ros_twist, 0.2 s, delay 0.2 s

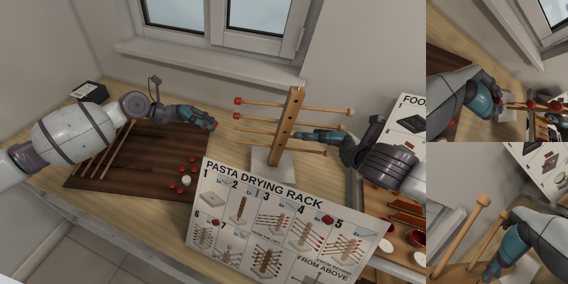R 734 -144 196, 43 82 -38, 69 -57 -46, 119, tips 21 -14 152, 30 130 153, 6 130 155. L 686 181 194, -9 -95 -28, -85 -7 53, 13, tips 21 -40 153, 33 -73 155, 9 -73 154. Base. Head 17 48. Camera 189 23 686, 64 19 -74, 29 -96 0

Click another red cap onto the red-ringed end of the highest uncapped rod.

right_twist: {linear: {x: 0.000, y: 0.000, z: 0.000}, angular: {x: 0.00, y: 0.00, z: 0.00}}
right_gripper: {position: 0.119}
right_thumb: {thumb_x: 0.000, thumb_y: 0.000, thumb_z: 0.000}
right_index: {index_x: 0.000, index_y: 0.000, index_z: 0.000}
right_middle: {middle_x: 0.000, middle_y: 0.000, middle_z: 0.000}
left_twist: {linear: {x: 0.002, y: -0.082, z: 0.011}, angular: {x: -0.44, y: 0.32, z: 0.36}}
left_gripper: {position: 0.000}
left_thumb: {thumb_x: 0.000, thumb_y: 0.000, thumb_z: 0.000}
left_index: {index_x: 0.000, index_y: 0.000, index_z: 0.000}
left_middle: {middle_x: 0.000, middle_y: 0.000, middle_z: 0.000}
cmd_vel: {linear: {x: 0.000, y: 0.000}, angular: {z: 0.00}}
head: {pan: 0.00, tilt: 0.00}
